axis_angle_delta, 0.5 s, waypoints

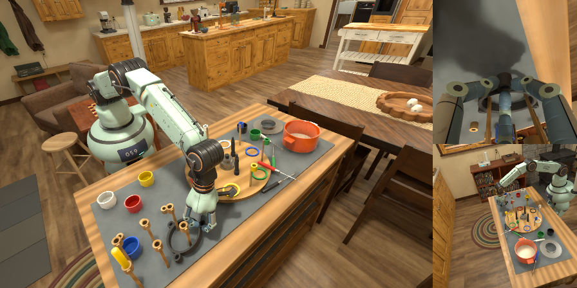R 654 -9 62, 2 -19 -98, 55 -82 17, 15, tips 0 -17 145, 13 10 145, -12 7 144. Base. Camera 973 -177 639, -62 49 -61, 65 75 -6

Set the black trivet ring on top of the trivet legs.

position: -2.0 0.1 0.5; rotation: 0.12 -0.04 0.99 17.4; gripper: 1.2; thumb: 0.0 2.6 -1.5; index: -2.5 -2.4 -2.3; middle: 2.5 -1.5 -1.9
base: 0.0 0.0 0.0
